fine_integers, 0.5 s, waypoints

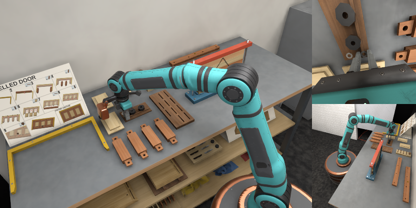R 641 500 26, 0 0 -100, -98 -17 0, 20. Base. Camera -309 616 915, 72 -22 -66, -35 -93 -8
64106,50009,2611,24054,-20183,-9,1959,0,0,0

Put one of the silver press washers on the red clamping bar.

63978,49534,4950,24043,-20174,-11,1554,1,-1,0
